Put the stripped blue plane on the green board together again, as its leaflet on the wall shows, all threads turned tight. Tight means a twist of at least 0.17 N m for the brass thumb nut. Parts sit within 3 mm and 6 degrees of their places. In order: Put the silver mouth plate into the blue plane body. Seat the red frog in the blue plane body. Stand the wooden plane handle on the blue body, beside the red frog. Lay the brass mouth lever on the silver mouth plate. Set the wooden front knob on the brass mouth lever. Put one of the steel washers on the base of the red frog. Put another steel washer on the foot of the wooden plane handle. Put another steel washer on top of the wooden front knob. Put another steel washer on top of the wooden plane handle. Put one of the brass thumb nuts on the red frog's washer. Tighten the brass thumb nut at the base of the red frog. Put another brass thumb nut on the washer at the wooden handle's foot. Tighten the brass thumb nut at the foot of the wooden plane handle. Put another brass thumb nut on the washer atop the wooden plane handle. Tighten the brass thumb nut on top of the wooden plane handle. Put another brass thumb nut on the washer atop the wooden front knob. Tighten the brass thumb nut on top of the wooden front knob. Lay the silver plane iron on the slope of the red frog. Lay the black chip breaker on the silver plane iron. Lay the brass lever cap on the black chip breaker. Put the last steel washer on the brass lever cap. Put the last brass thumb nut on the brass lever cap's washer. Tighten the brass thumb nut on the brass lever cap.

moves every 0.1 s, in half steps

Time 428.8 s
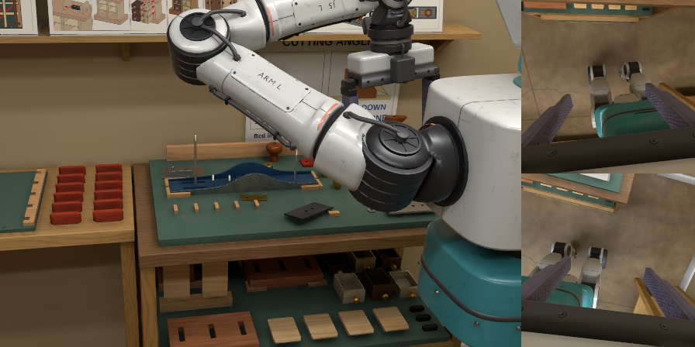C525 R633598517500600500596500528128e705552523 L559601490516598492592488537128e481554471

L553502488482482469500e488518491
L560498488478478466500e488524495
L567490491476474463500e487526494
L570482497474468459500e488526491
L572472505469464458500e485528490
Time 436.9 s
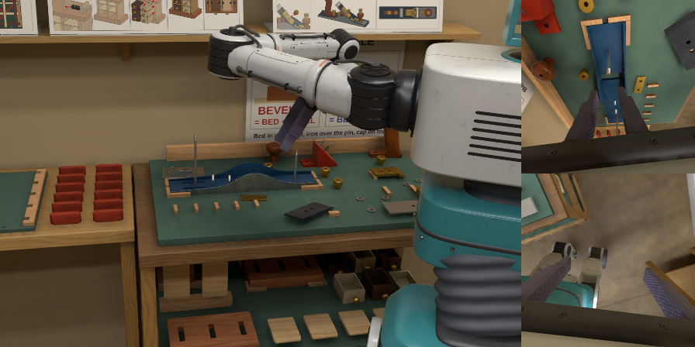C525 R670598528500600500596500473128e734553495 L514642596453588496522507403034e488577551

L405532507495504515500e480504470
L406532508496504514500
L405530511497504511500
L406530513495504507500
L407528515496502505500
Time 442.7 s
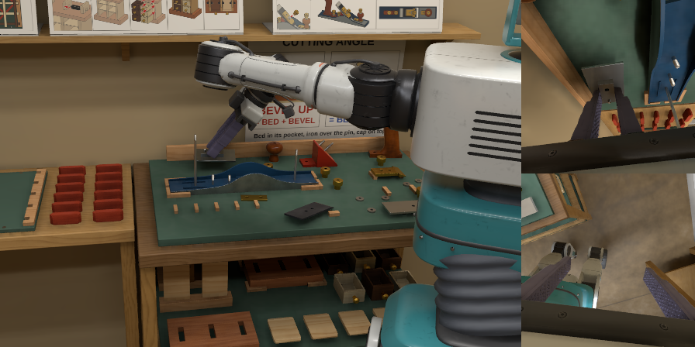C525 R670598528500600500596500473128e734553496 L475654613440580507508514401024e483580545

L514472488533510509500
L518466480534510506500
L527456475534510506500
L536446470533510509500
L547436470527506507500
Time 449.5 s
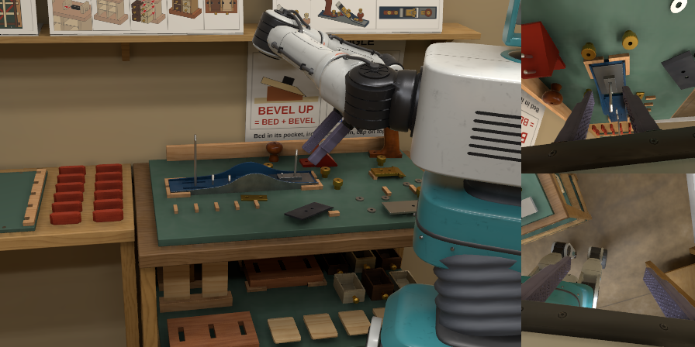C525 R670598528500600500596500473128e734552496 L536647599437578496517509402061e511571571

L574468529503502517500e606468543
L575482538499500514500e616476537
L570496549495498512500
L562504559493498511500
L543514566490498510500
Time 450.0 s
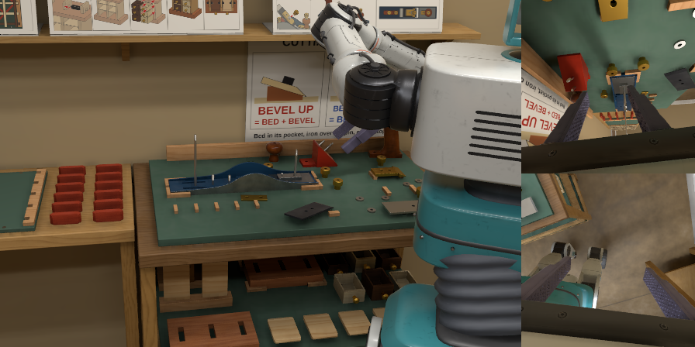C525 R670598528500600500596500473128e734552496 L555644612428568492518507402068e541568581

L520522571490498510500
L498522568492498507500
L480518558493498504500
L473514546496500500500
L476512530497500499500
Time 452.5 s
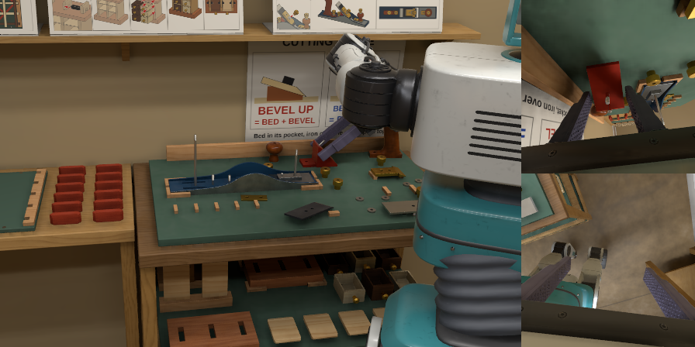C525 R670598528500600500596500473128e734552495 L542658626425564485520500402060e551584582

hold
hold
L500500500500500500490
L500498500500500500490
L500490500500500500490
L500478500
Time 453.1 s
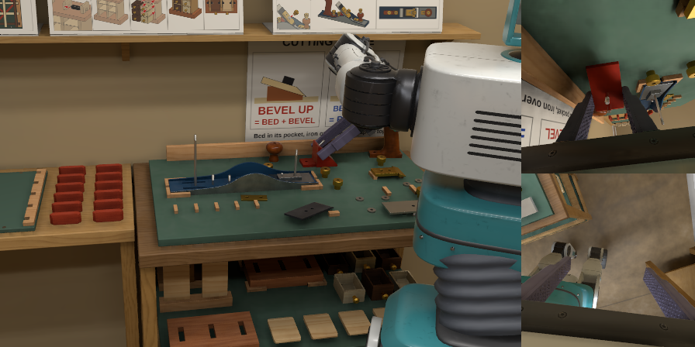C525 R670598528500600500596500473128e734552495 L542657626425564485520500402048e550584582

L501466502
L501464502
L502474499
hold
hold
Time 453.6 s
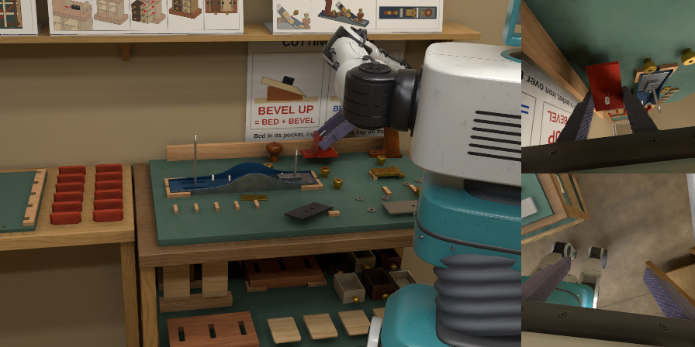C525 R670598528500600500596500473128e734552495 L542651626425564485520500402048e549580582

hold
L500498500
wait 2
L510496490500506500500
L523494480502516499500
L546482480499530498500e492462498
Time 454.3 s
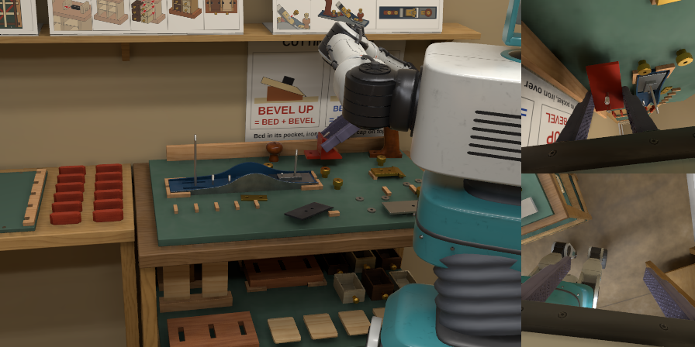C525 R670598528500600500596500473128e734552495 L545651624424565492511500401048e546578582

L566476490495542499500
L560494500496536500500
L542518508499524503500
L524532505501512502500
L511530498503506501500
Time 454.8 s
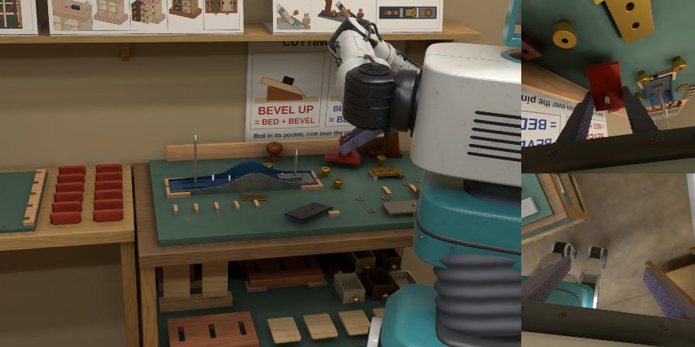C525 R670598528500600500596500473128e734553495 L557654624424564510486499401048e551575582

L504516495
hold
hold
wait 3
L500500500
L500504500
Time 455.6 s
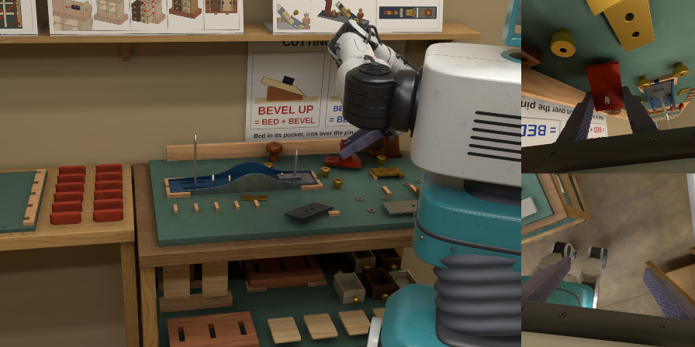C525 R670598528500600500596500473128e734553495 L557656624424564511485499401048e551577582

L500508500
L500508500
L502506499
L502504499
L502502499
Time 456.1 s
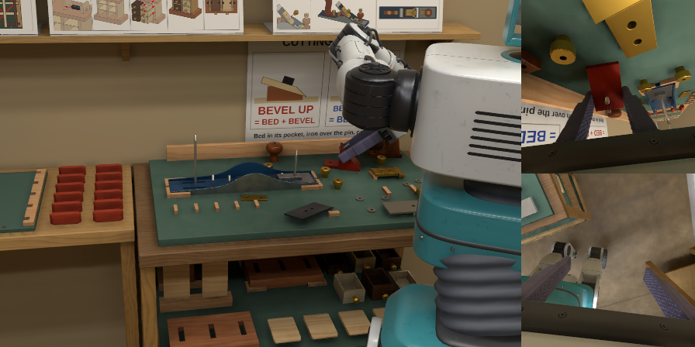C525 R670598528500600500596500473128e734553495 L557658624424564511485499401048e552579582

hold
hold
L500502500499500498510
L500502500499500498507
hold
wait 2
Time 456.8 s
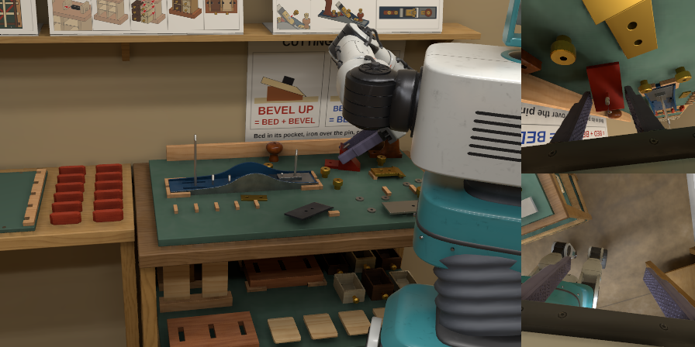C525 R670598528500600500596500473128e734553495 L557658624424565511485499401055e552579582

hold
L502498499
L511490498501500502500
L520480498501500502513
L524476498499500498500
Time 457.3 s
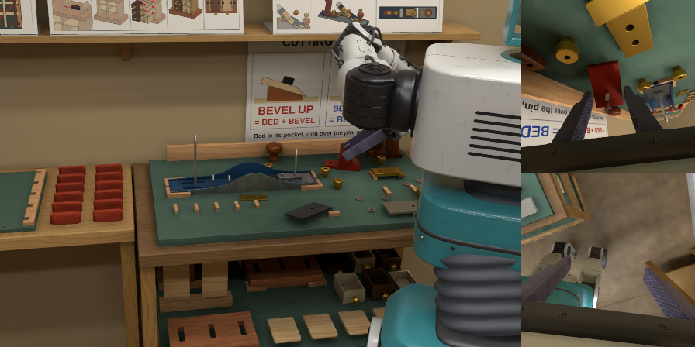C525 R670598528500600500596500473128e734553495 L560655623424564511485500401055e553578582

L522474499500500496500
L520466498499500491500
L517462497498498489500e489466497
L512468497497498490500
L510480497499500494500
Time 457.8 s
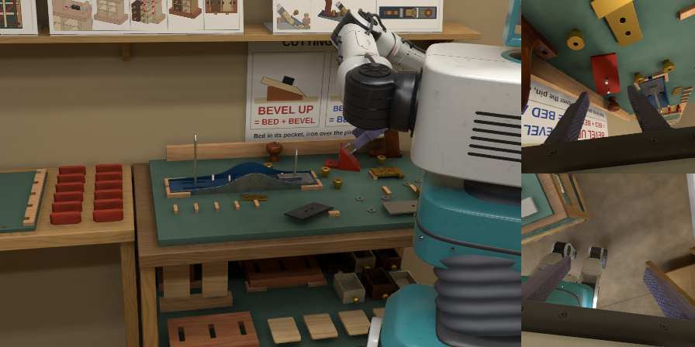C525 R670598528500600500596500473128e734553495 L565647623430570510486499401068e552571581

L504490500
hold
L500500500
hold
L496506500500500500492
L482518501
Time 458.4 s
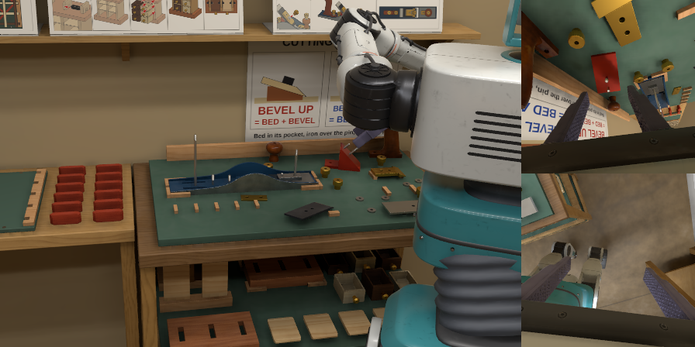C525 R670598528500600500596500473128e734553495 L565646623430571510486500401068e551571581

L470528504
L471530505
L477526504
L480520502
L485514502
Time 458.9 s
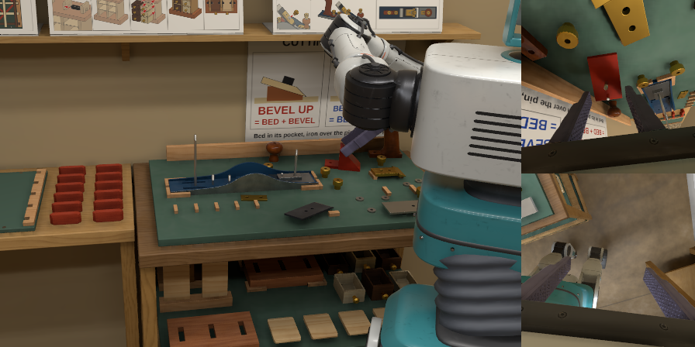C525 R670598528500600500596500473128e734553495 L558653624430571510486500401060e547574582

L491510501
L496506500
hold
L498500501
L498500501500500500460
L500500500500500500460
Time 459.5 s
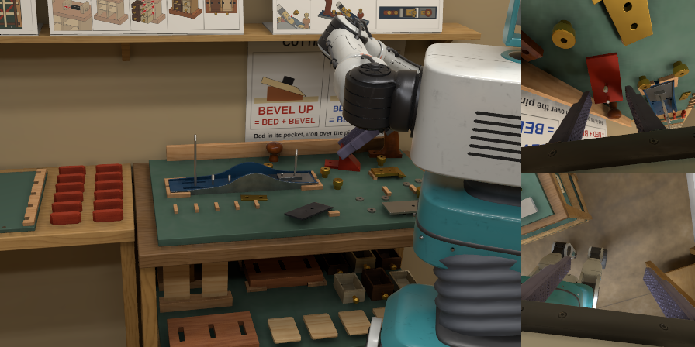C525 R670598528500600500596500473128e734553495 L556655624430571510486500401060e546575582

L500500500500500500460
hold
L500500500500500500460
L500500500500500500490
L500496500500500500490
L500488500500500500490
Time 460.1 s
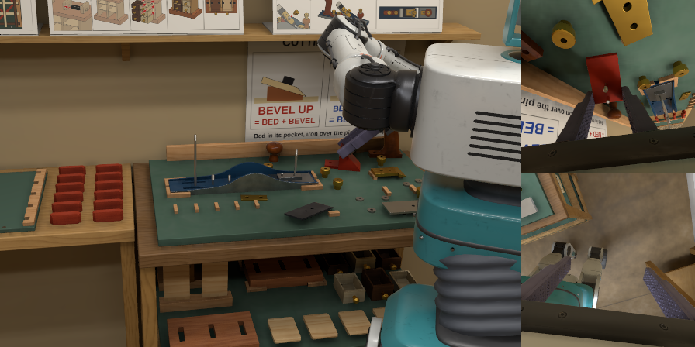C525 R670598528500600500596500473128e734553495 L556655624430571510486500401048e546575582

L500476500
L503464501
L503464501
L502478499
hold
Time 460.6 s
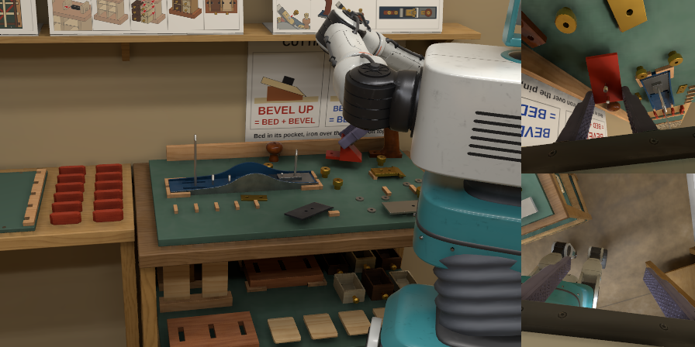C525 R670598528500600500596500473128e734553495 L557648624430571510486500401048e544571581

hold
L499490487498498501500
L495482468496498500500e486480496
L486472439493496500500e465470492
L476462415490494499500e450472490
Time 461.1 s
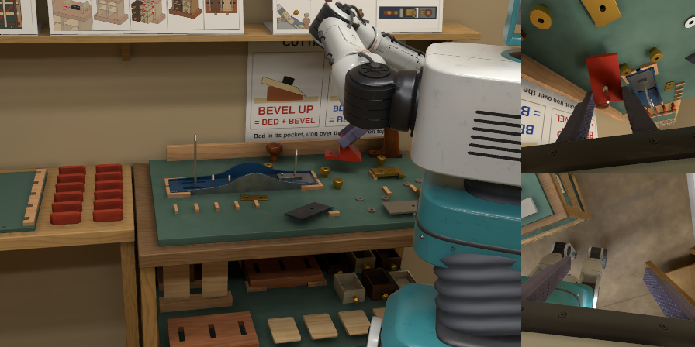C525 R670598528500600500596500473128e734552495 L554644614430572506488496401048e540568581

L469456407493488500500e449458483
L461452412498482501500e453450479
L449450421501478502500e441458474
L438450429504476502500e434456466
L426452444504476502500e433456460
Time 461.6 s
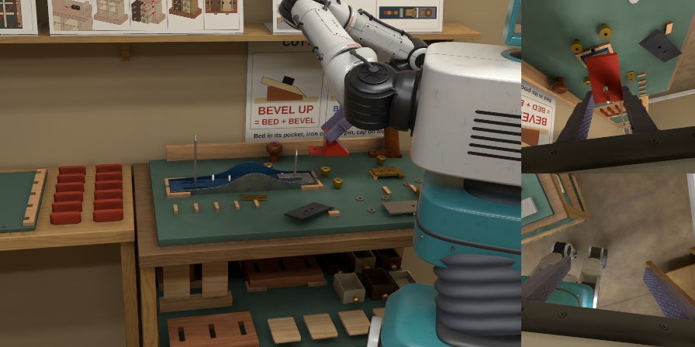C525 R670598528500600500596500473128e734552495 L540632593430572495505497400048e524556574

L417456456504476502500e426472455
L408468472504478502500e420494454
L401482488505482504500e419508452
L399502501502488503500e428520456
L403520508e432534458
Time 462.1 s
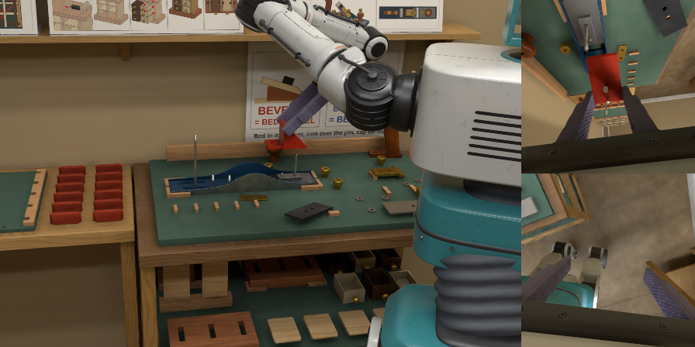C525 R670598528500600500596500473128e734553495 L514628588431571486520500402048e502555561

L408540509498500501500
L417552509
L431556505
L447552505e473538481
L464542502e481534488
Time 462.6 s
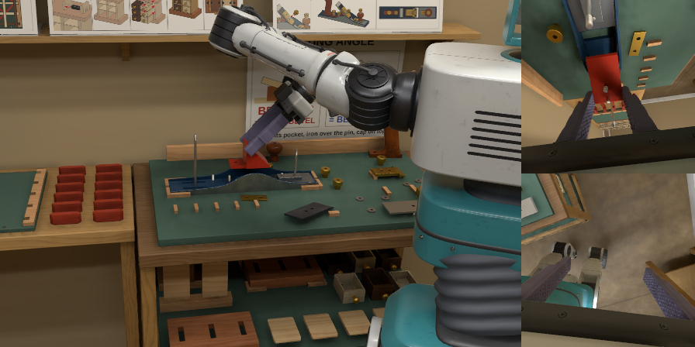C525 R670598528500600500596500473128e734552495 L495642590431571485520500402048e490566553

L477530500e489526493
L488514500
hold
L500496500
hold
L500498500
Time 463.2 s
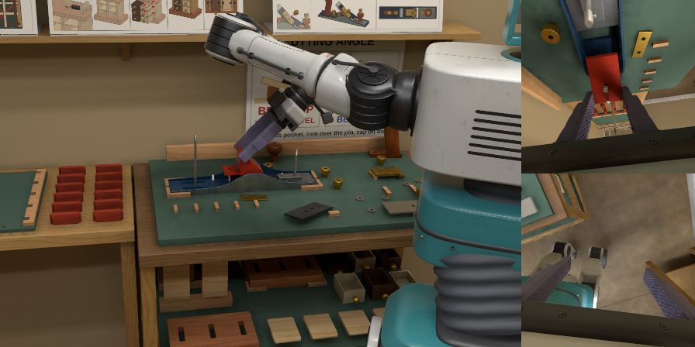C525 R670598528500600500596500473128e734552495 L493645590431571486520500402048e488569551

L502502499
L502506499
L500506500
L499506498
L502504499e497514499
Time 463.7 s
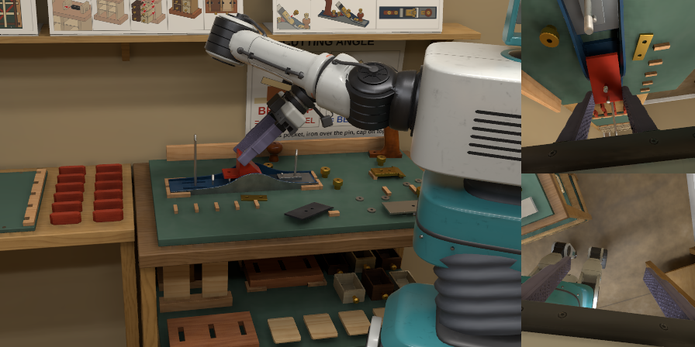C525 R670598528500600500596500473128e734552495 L492648589431571486520500402048e489570552

L502504499
L500504500
L500504500
L502502499
L502500499
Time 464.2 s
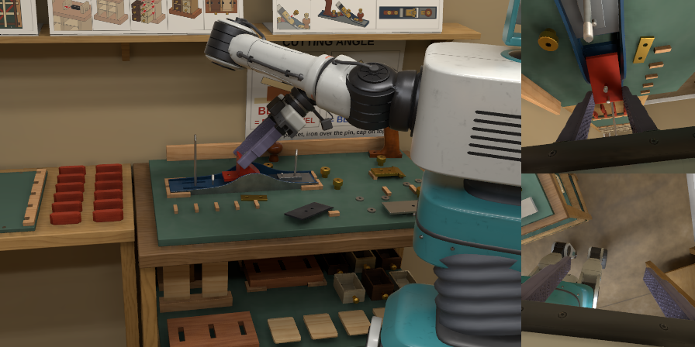C525 R670598528500600500596500473128e734552495 L492649589431571486520500402048e488572552

hold
hold
L500504500
L500512500
L502514499
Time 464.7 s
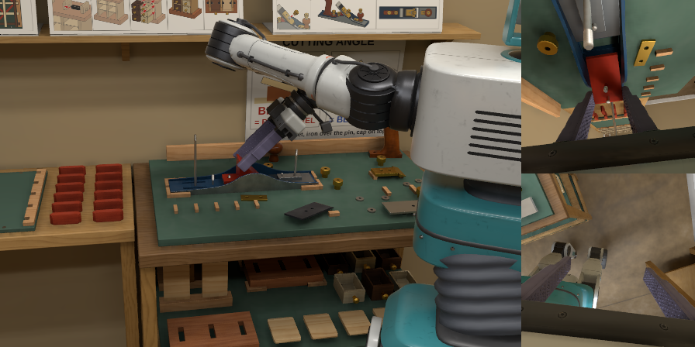C525 R670598528500600500596500473128e734552495 L492651589431571486520500402048e489572552

L502510499
L501506502
L501504502
hold
hold
L500498500
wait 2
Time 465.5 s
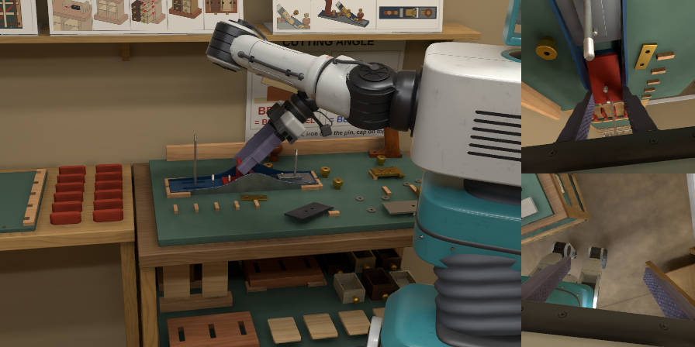C525 R670598528500600500596500473128e734552495 L492653589431571486520500402048e489573553

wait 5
L500498500500500500510
L500500500500500500506
hold
hold
hold
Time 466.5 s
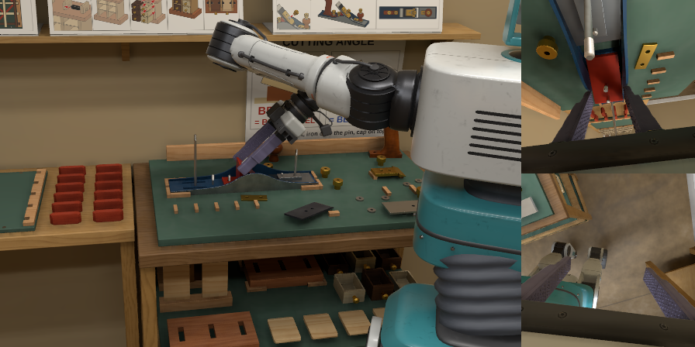C525 R670598528500600500596500473128e734552495 L492653589431571486520500402054e489573553

L510490501
L524476505500500500513
L545464511503498501500
L570454517507496500500
L587460523518488499500
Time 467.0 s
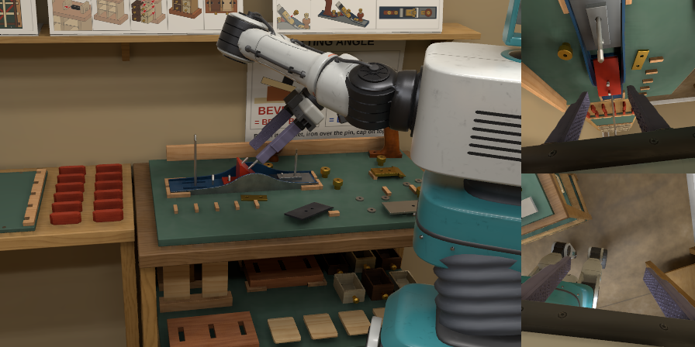C525 R670598528500600500596500473128e734552495 L505644592431571488522505403067e494570558

L594474527533476497500
L598488529542470489500e542484533
L601498534549468481500e535482524
L601504539552468474500
L601508543551468473500
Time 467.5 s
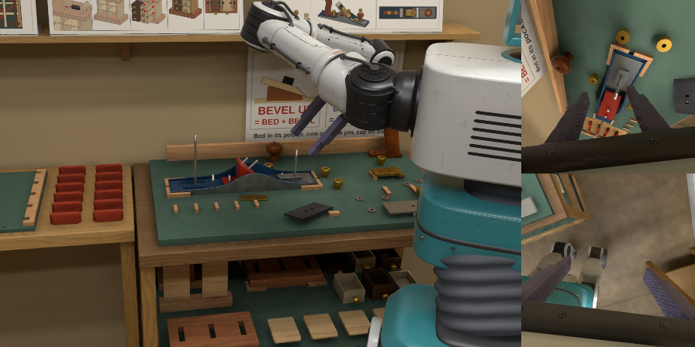C525 R670598528500600500596500473128e734553496 L533642602444583503552538423067e505566566

L601510543547466470500
L600510546545466467500
L600508549544466465500
L600508549541466463500e525504515
L599506551538466462500e524500514
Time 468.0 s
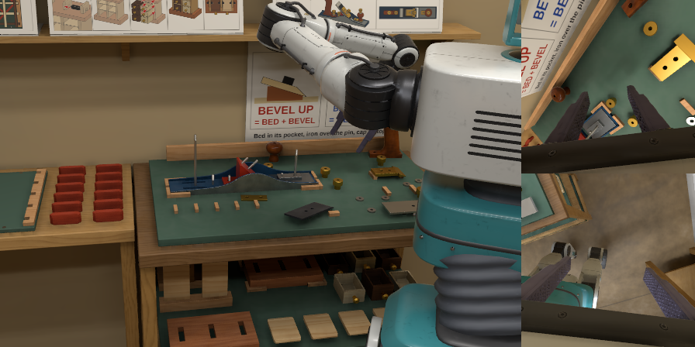C525 R670598528500600500596500473128e734552496 L561644615468591525584540464067e513567572

L597502552537466460500
L597498555533468458500
L594492559531468457500
L583486556525472460500
L570482549521476465500
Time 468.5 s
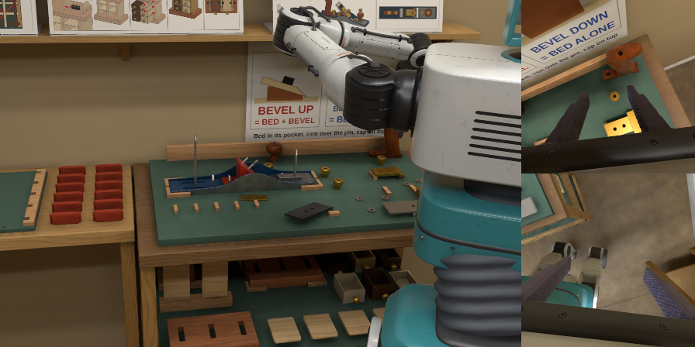C525 R670598528500600500596500473128e734553496 L586642630491589545599510500067e521570576

L551482540515484475500e518504508
L536484530508492486500e517496506
L520490518505498493500e511494503
L508496507e503500501
hold
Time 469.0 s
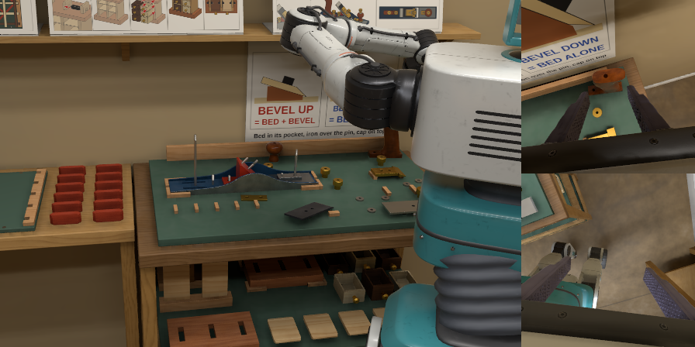C525 R670598528500600500596500473128e734552495 L593640635497587550600500506067e524570577

L497500499500500500500
hold
L500500500
L501504502500500500492
L500518512
L497534523
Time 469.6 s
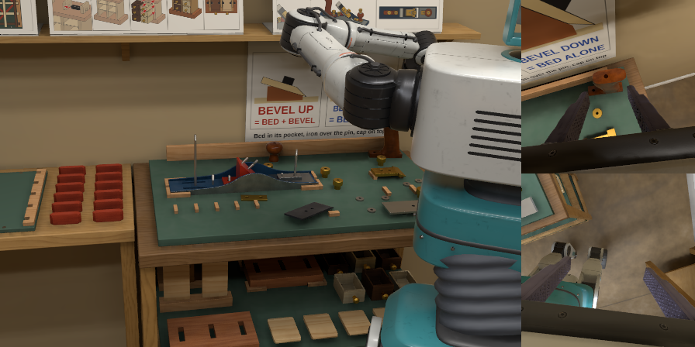C525 R670598528500600500596500473128e734552495 L592641636497587550600500506067e525571578

L498546529
L498548529
L498542524
L499532519
L499524514
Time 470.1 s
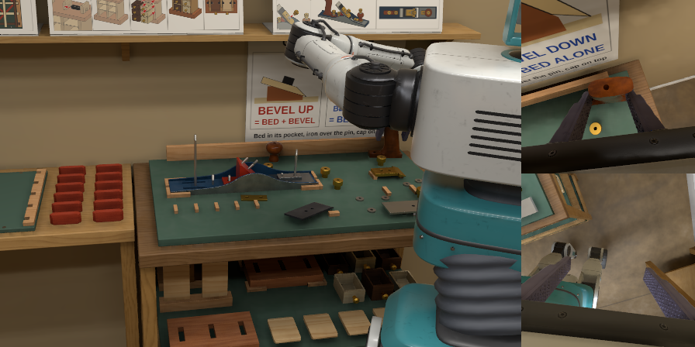C525 R670598528500600500596500473128e734552495 L592653643497587549600500506059e528577579

L500518512
L500512507
L499506503
hold
L500500500500500500460
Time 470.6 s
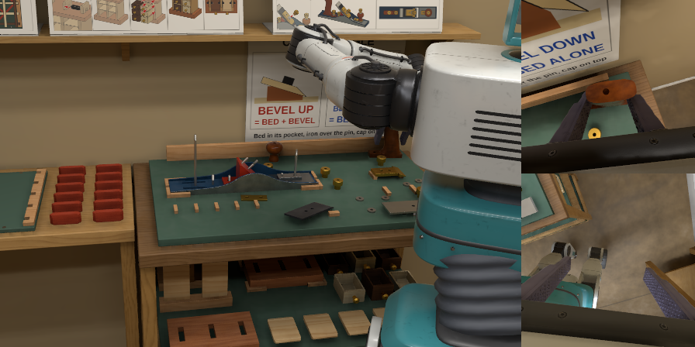C525 R670598528500600500596500473128e734552495 L592656645497587550600500506059e528579579

L500500500500500500460
L500500500500500500460
L500500500500500500460
L497506499498500501490
L498500501498500501490e505490501
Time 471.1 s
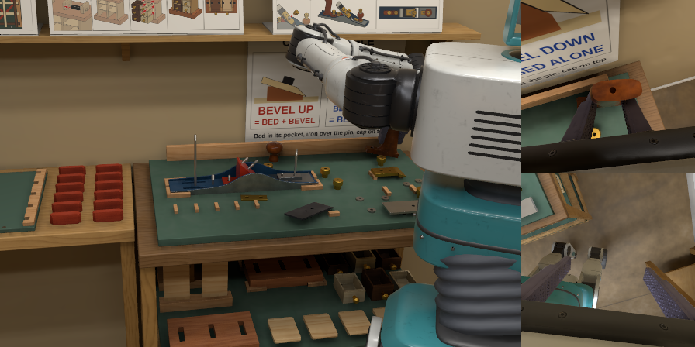C525 R670598528500600500596500473128e734552495 L592655645497587550600500506039e528579579

L498490501498500501490
L500476500
L502466499
L500472500
L498486501
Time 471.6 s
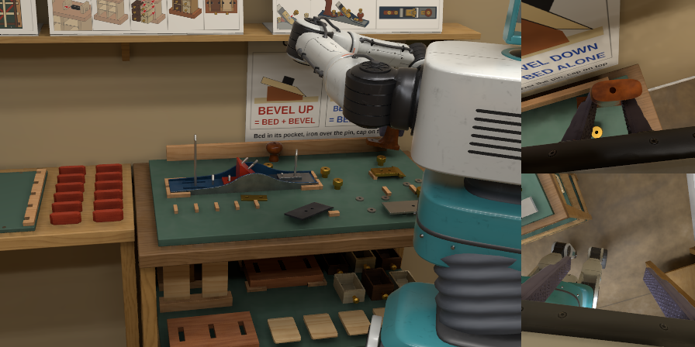C525 R670598528500600500596500473128e734552495 L592649645497587549600500506039e528575579

hold
hold
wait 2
L500496496498508501500
L495490487496520500500
L478482462496538500500
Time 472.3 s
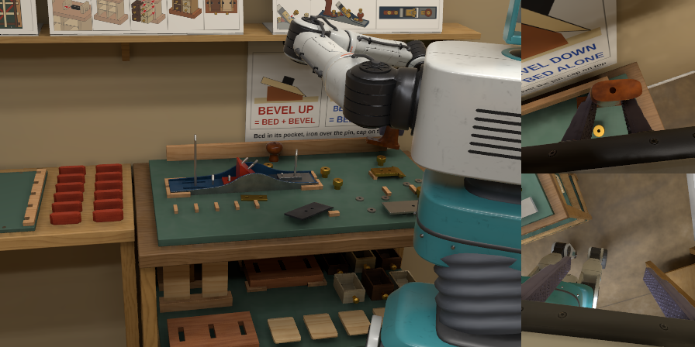C525 R670598528500600500596500473128e734552495 L591648644500588548600501499039e525575578

L459480441494554501500
L442484436495558499500
L432492442496556498500
L424502452499554498500
L419510464502552499500
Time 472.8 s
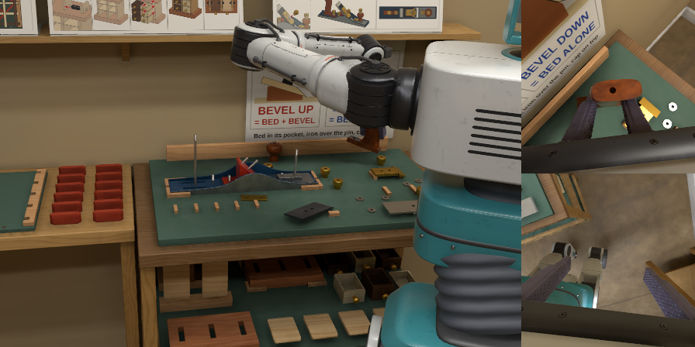C525 R670598528500600500596500473128e734552495 L575645628524589539586499449039e497576561

L428522475503544498500
L443528482505536497500
L462528487503524498500
L479524491502514499500
L491514496
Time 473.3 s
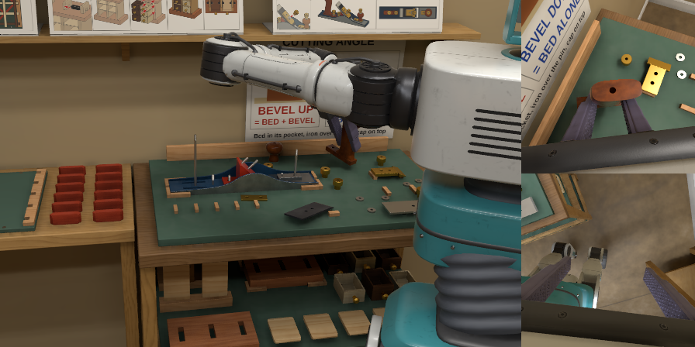C525 R670598528500600500596500473128e734552495 L562651624536587533568499427039e485580548

hold
L499500498
hold
hold
L500504500
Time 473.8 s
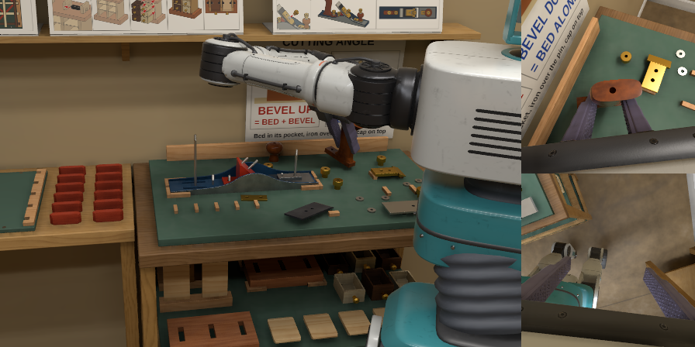C525 R670598528500600500596500473128e734552495 L561653623537587533567500426039e485580548

L500510500
L500512500
L500508500
L500506500
L500506500
